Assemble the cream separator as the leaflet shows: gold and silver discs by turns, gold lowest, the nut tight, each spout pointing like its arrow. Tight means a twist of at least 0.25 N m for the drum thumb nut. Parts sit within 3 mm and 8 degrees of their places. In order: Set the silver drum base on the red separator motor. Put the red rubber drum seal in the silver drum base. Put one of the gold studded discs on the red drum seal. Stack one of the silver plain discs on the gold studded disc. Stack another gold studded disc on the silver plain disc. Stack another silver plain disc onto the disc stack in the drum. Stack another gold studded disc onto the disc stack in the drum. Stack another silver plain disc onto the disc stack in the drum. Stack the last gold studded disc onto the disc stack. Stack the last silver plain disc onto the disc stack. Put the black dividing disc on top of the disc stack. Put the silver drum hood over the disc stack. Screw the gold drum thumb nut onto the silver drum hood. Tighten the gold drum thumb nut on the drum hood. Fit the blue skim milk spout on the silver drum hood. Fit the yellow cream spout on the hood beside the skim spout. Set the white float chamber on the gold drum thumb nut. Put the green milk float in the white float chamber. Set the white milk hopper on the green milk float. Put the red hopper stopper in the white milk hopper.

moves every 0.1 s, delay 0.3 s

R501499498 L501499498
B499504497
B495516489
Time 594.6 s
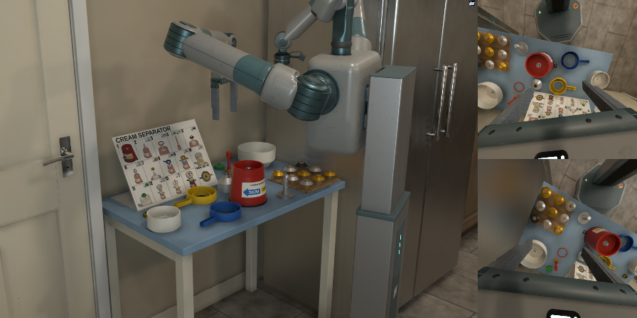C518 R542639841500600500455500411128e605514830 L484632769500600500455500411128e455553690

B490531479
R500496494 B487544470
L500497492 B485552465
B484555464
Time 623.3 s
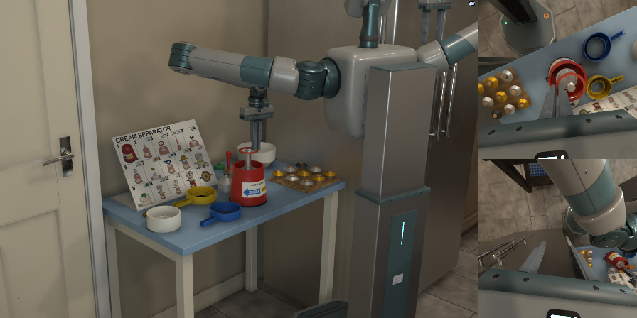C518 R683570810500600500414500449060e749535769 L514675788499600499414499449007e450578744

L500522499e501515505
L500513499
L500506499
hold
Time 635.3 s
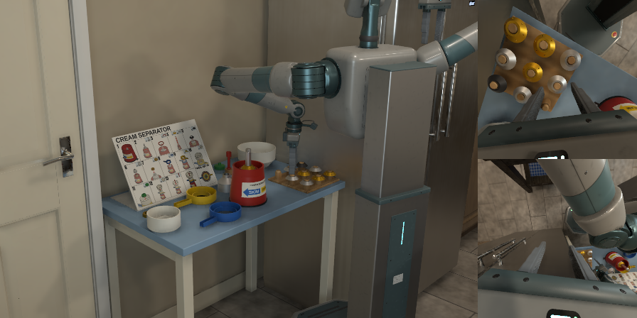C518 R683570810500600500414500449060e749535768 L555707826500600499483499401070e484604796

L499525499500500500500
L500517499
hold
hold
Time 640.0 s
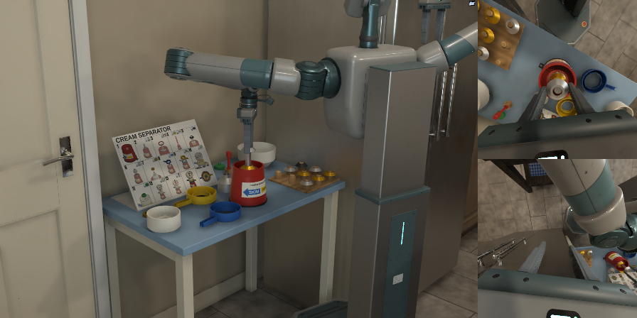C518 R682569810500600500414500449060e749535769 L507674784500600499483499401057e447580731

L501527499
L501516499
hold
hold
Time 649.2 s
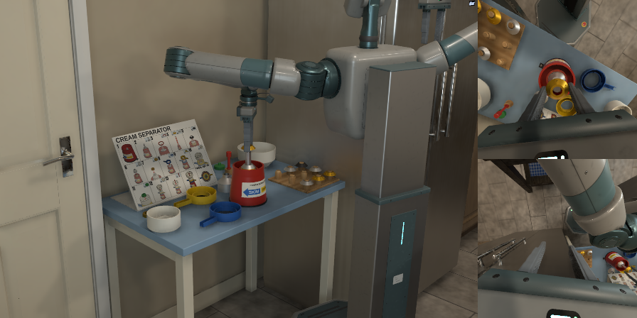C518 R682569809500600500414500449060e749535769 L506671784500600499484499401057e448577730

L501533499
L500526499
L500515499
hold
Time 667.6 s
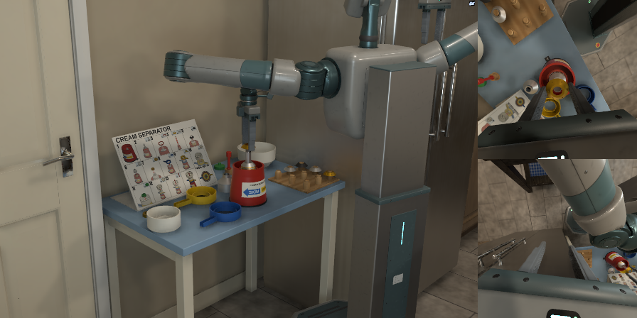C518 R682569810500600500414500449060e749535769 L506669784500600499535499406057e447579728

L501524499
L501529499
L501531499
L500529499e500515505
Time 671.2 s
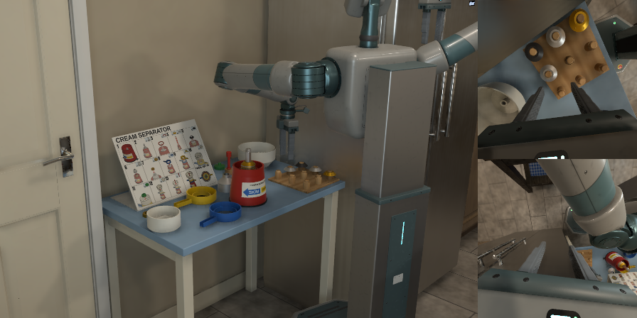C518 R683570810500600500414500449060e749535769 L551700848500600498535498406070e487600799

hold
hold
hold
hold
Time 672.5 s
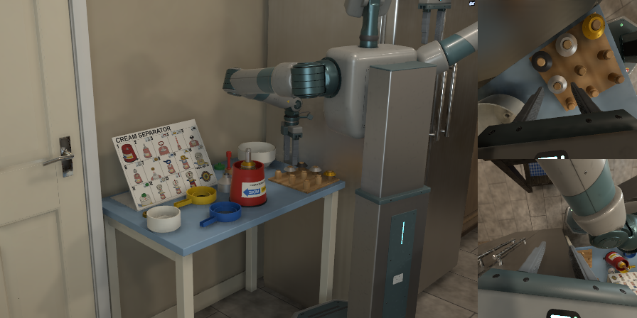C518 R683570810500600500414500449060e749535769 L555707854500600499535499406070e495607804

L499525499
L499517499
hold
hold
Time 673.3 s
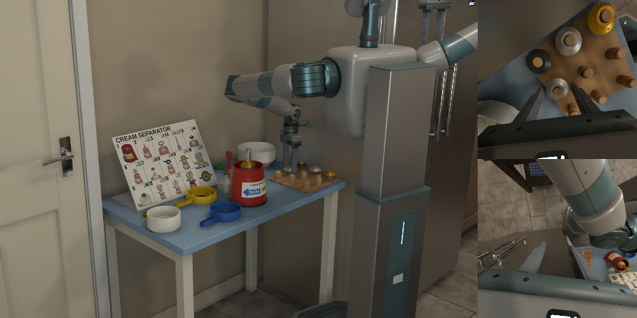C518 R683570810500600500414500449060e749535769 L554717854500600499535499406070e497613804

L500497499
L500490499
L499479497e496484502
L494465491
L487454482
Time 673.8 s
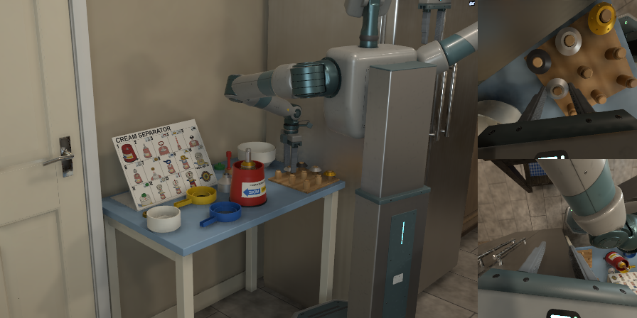C518 R683570810500600500414500449060e749535769 L555716854500600499535499406057e497613804

L480449470
L473449460
L469452453
L467454450
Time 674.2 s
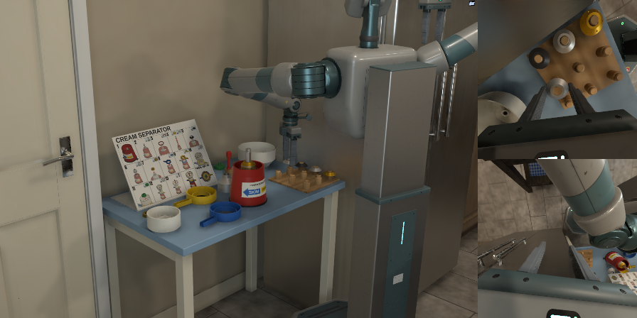C518 R683570810500600500414500449060e749535768 L552705851500600500535500406057e492606803

L466457448
L465459447e461468456
L464462446e461469451
L463464445e463471447
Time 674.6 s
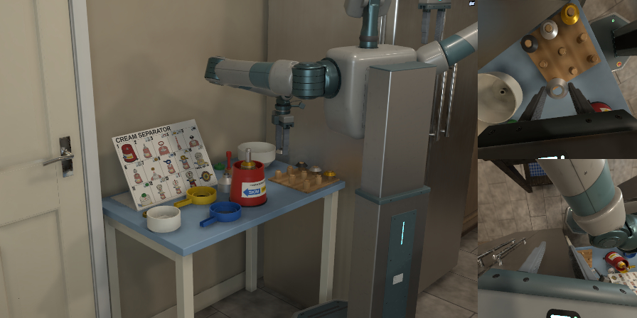C518 R683570810500600500414500449060e749535768 L542689837500600501535500406057e478594792

L462466444e466475443
L462468443e467478438
L461470442e469481432
L461473441e471484426
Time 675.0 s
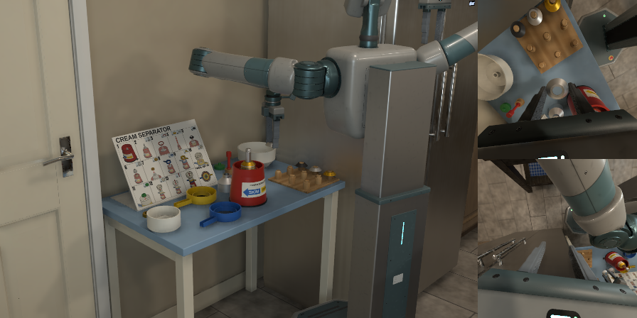C518 R683570810500600500414500449060e749535769 L530676819500600501535500406057e465583776

L460479440
L461487441
L468501451
L477513464
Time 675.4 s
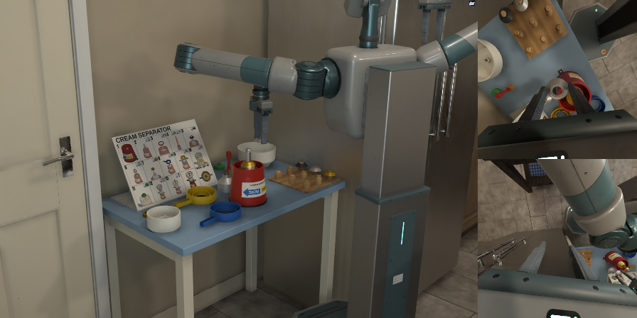C518 R683570810500600500414500449060e749535769 L517667800501600500535500406057e454577754

L487515479
hold
hold
hold
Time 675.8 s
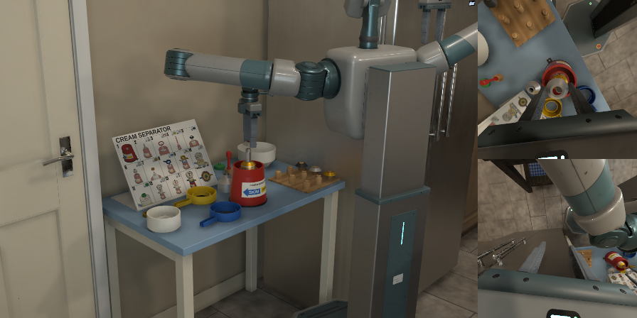C518 R682569809500600500414500449060e749535769 L507667785501600500535500406057e447578730

hold
hold
hold
hold
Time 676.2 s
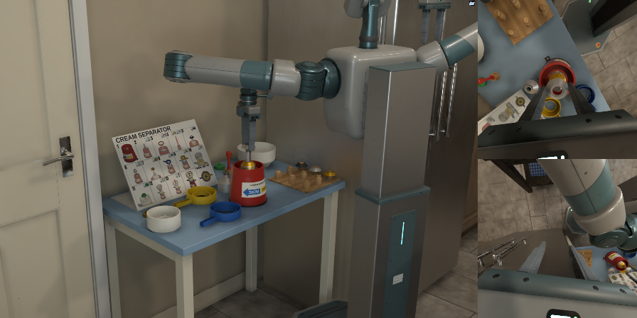C518 R682570810500600500414500449060e749535769 L506669784500600499535499406057e447580727

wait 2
L501506500
L501513500e501504507
L500519500
L500522500
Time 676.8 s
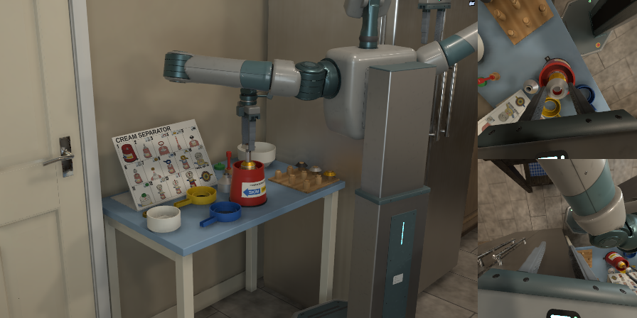C518 R682570810500600500414500449060e749535769 L506669784500600499535499406057e447580728

L500526499
L501529499
L500527499
L500522499
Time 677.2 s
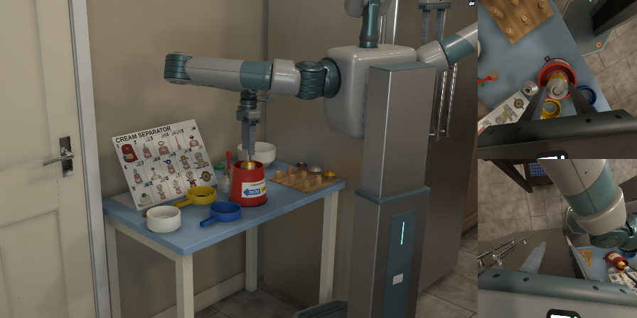C518 R682569810500600500414500449060e749535769 L506674784500600499535499406057e447582729

L501513499
hold
hold
hold
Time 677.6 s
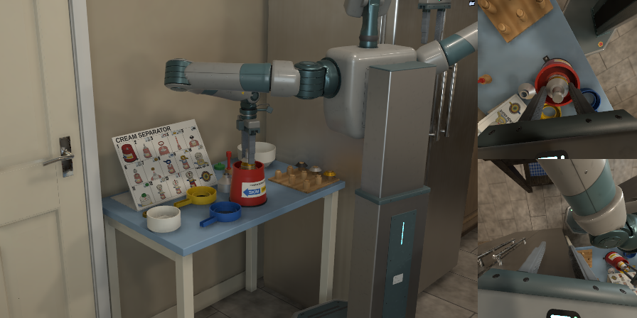C518 R682569810500600500414500449060e749535769 L506683784500600499535499406057e447588731

L500499499500500500510
hold
hold
hold
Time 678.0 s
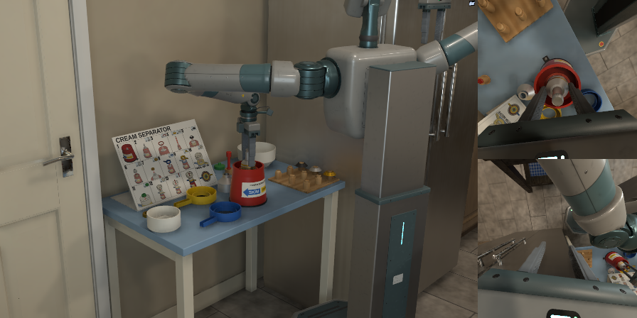C518 R682569809500600500414500449060e749535769 L506685784500600499535499406057e447589731

L500497499
L501486500
L503473501e501482501
L511458506500503500500
L522451512500507500503
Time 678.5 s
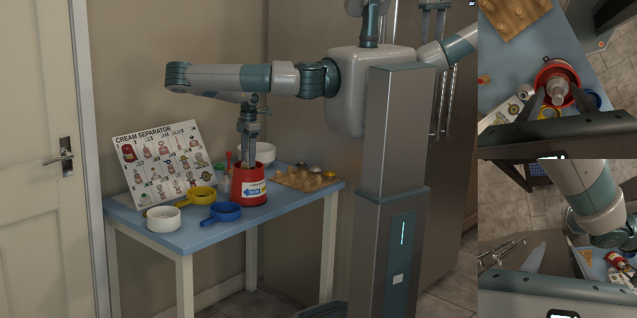C518 R682569810500600500414500449060e749535769 L506685784500600499535499406067e447589731

L535456521500509500500
L547469527499510500500e518476565
L554486532499510500500e525485578
L557499535500509500500e532495582
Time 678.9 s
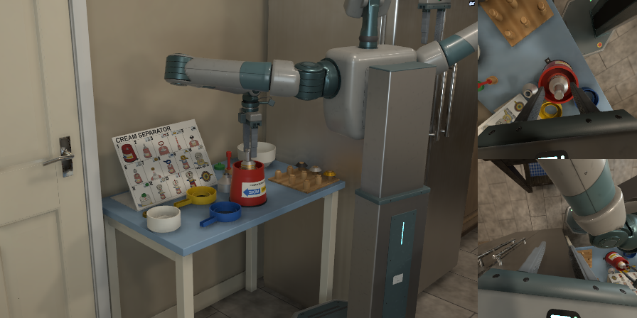C518 R682569809500600500414500449060e749535769 L509673786500600500532500405070e448582733

L558510534500508500500e536506580
L558515534500508499500e538512574
L557519533501507499500e541515569
L556523532501507499500
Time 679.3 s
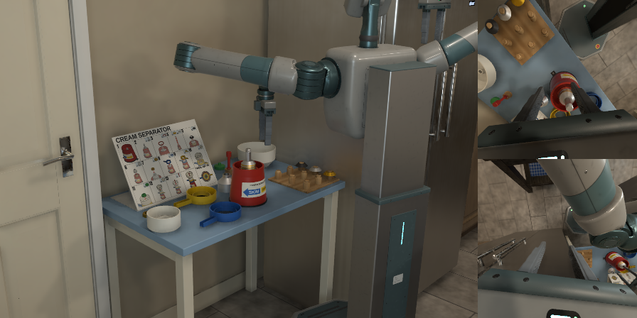C518 R683570810500600500414500449060e749535769 L525666796500600499521499402070e455575757

L555526532501507500500
L554528532501507500500
L553530531501506499500
L552531531501506499500e549526543
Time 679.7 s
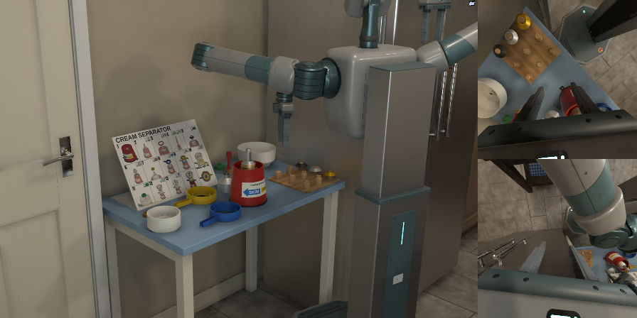C518 R683569810500600500414500449060e749535769 L545672808500600498513499401070e469580781

L551532530501506499500
L550533530501507500500
L550534530501507500500
L550535530501508499500
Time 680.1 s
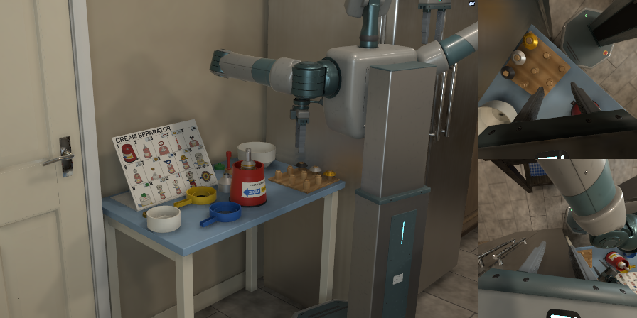C518 R683570810500600500414500449060e749535769 L563682819500600498505498400070e485589799

L550536530501508499500
L548535529501509499500
L542532525501510500500
L534526520501509500500
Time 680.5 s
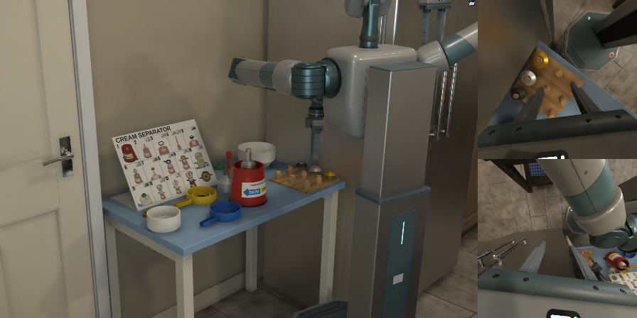C518 R683570810500600500414500449060e749535769 L580694829499600498497498400070e503598810

L521517512502507500500
L510508506
hold
hold
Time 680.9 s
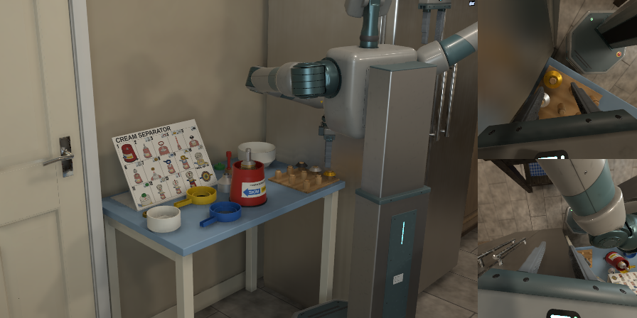C518 R683570810500600500414500449060e749535768 L595705838499600498487498401070e519608816

L499499499500500499500
hold
hold
hold
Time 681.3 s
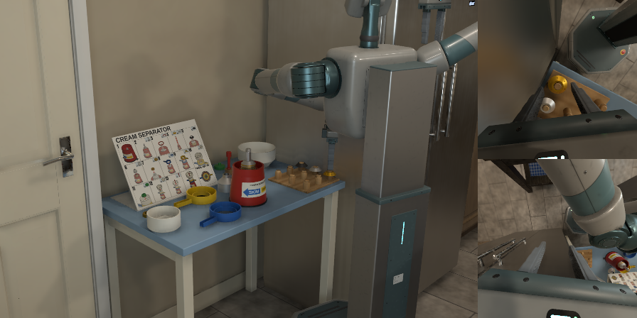C518 R683570810500600500414500449060e749535768 L597707840499600499483499401070e522609816

hold
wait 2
L499499498
hold
hold
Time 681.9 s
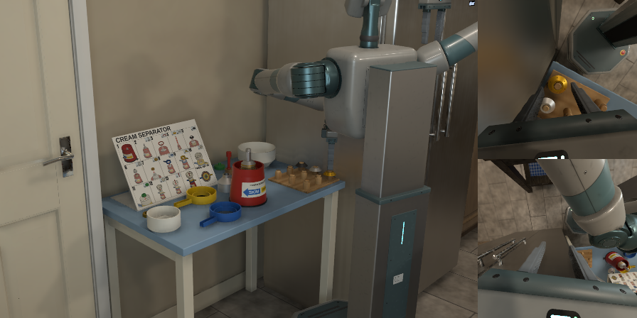C518 R683570810500600500414500449060e749535768 L597707840500600499483499401070e522609816

hold
L499509499
L499519499
L500525498
L500524498
L500516499
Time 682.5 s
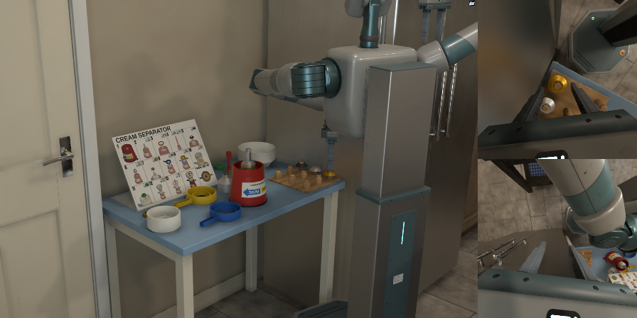C518 R683570810500600500414500449060e749535768 L597708840500600499483499401070e521610816

hold
hold
L499500499500500500483
hold
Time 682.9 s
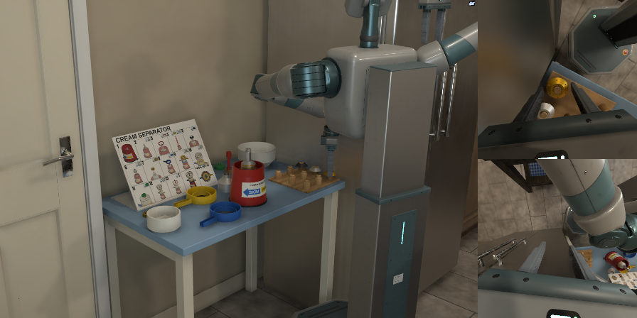C518 R683570810500600500414500449060e749535768 L597716840500600499483499401070e523616815

hold
hold
L500498499
L500491499
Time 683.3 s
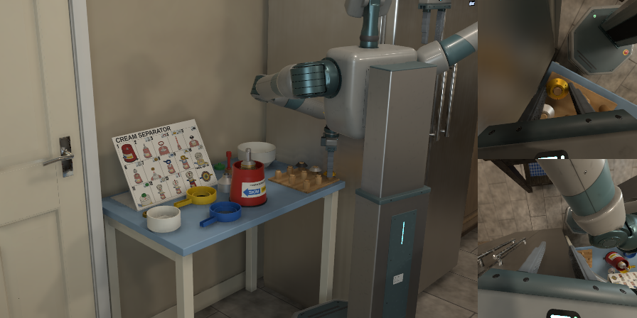C518 R683570810500600500414500449060e749535768 L597717840500600499483499401057e523616815

L499481498
L492466495e490474503
L484456489
L472451482
L462452475
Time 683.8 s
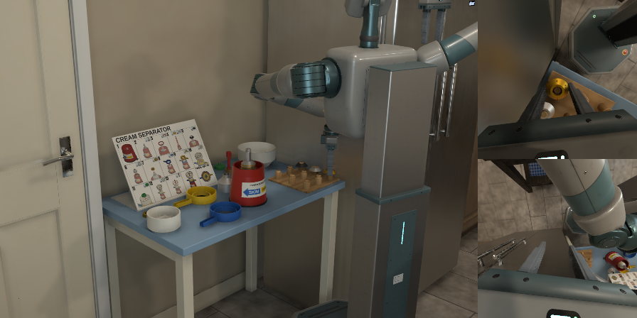C518 R683570810500600500414500449060e749535769 L597713840500600499483499401057e522614815

L455455471
L450459469
L448462467
L447464466
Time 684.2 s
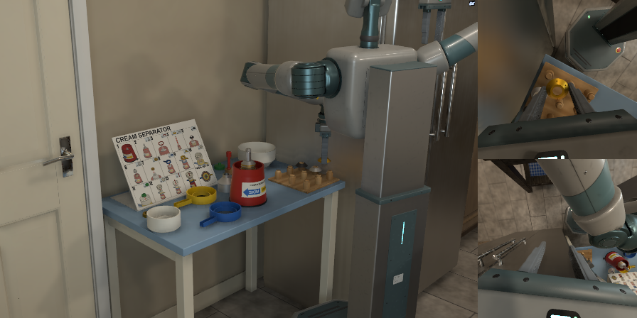C518 R683570810500600500414500449060e749535768 L588698834500600500483500401057e512602814

L446466465e449469465
L445469465
L444471464
L444472463
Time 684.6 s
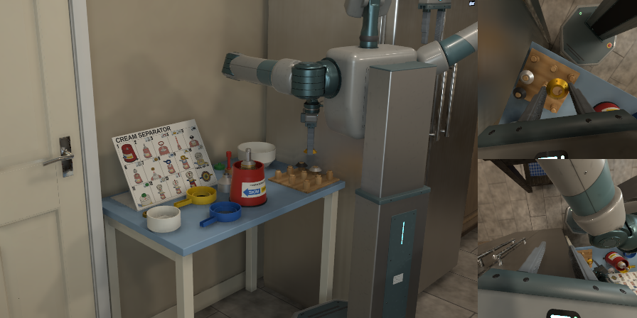C518 R683570810500600500414500449060e749535769 L570685824501600500483500401057e494592805

L443473463e452476445
L443474463e454476440
L443476463e456478435
L442478463e458482429
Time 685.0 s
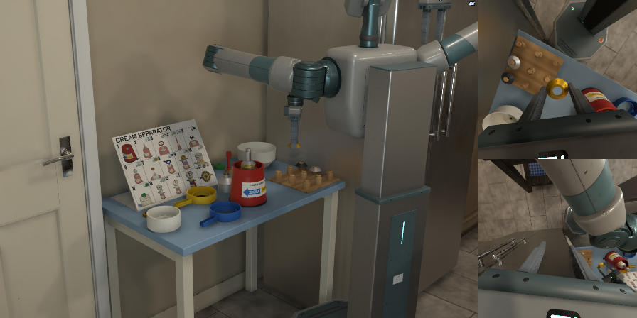C518 R683570810500600500414500449060e749535769 L552675812501600499483500401057e477583791

L441481463e463486425
L441484462e466491420
L441489462e469497415
L443495463e476503418
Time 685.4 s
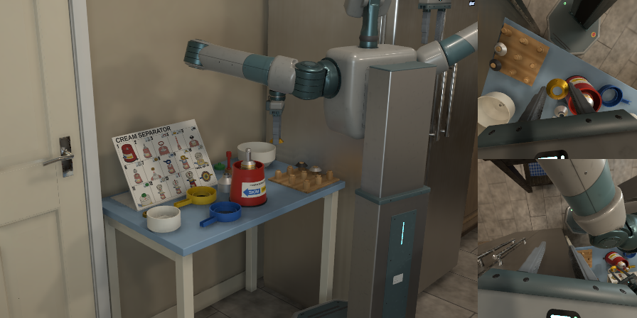C518 R683570810500600500414500449060e749535769 L533667800501600499483500401057e461575769

L452507469e483510433
L465516477e490513454
L480515487
L491509494
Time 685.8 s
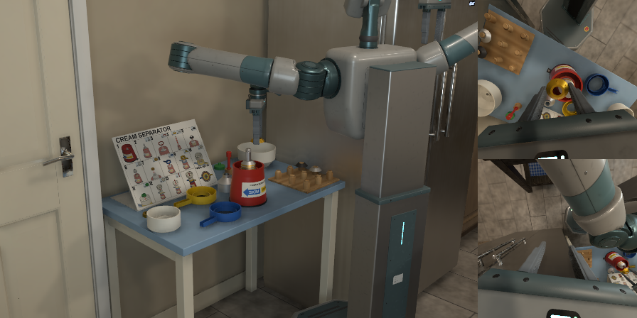C518 R683569809500600500414500449060e749535769 L513664788501600499483499401057e450574741

hold
hold
hold
hold
